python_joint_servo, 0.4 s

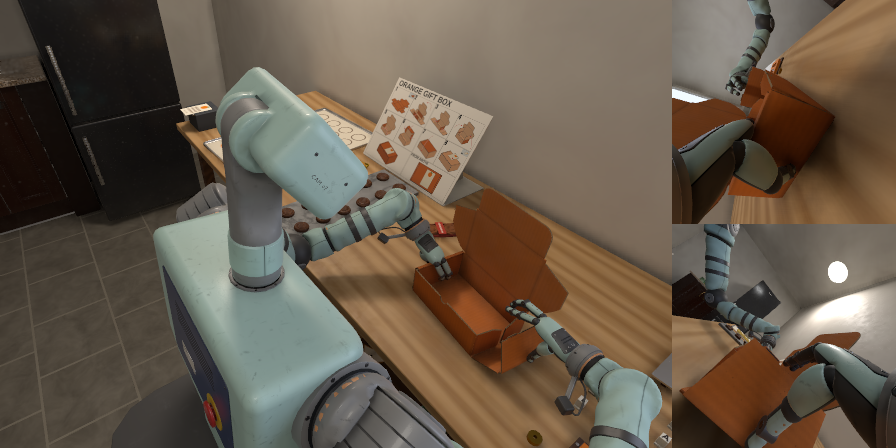R joints 32 43 -21 88 142 -70 -57, 494 -140 86, 13 68 -72, 12 71 69, 81, tips 13 -16 101, 17 86 105, 3 90 105. L joints 38 20 -10 85 97 -96 -49, 536 106 20, 32 -20 -93, 12 98 -17, 3, tips 11 -34 101, 17 -49 103, 4 -50 104. Torso joints 261. Base. Camera -104 -369 757, 45 66 -61, 82 -57 0
right.servo_j([0.560, 0.753, -0.363, 1.528, 2.485, -1.219, -0.987])
right.gripper.move(0.081)
right.move_thumb(0.013, -0.016, 0.101)
right.move_index(0.017, 0.086, 0.105)
right.move_middle(0.003, 0.090, 0.105)
left.servo_j([0.662, 0.357, -0.170, 1.475, 1.692, -1.683, -0.853])
left.gripper.move(0.003)
left.move_thumb(0.011, -0.034, 0.101)
left.move_index(0.017, -0.049, 0.103)
left.move_middle(0.004, -0.050, 0.104)
torso.move(0.261)
base.move(0.000, 0.000, 0.000)

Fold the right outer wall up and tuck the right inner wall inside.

right.servo_j([0.540, 0.741, -0.346, 1.479, 2.518, -1.268, -1.025])
right.move_thumb(0.016, -0.005, 0.105)
right.move_index(0.017, 0.089, 0.104)
left.servo_j([0.656, 0.340, -0.166, 1.449, 1.667, -1.662, -0.896])
left.gripper.move(0.000)
left.move_thumb(0.016, -0.055, 0.091)
left.move_index(0.017, -0.039, 0.099)
left.move_middle(0.004, -0.042, 0.101)
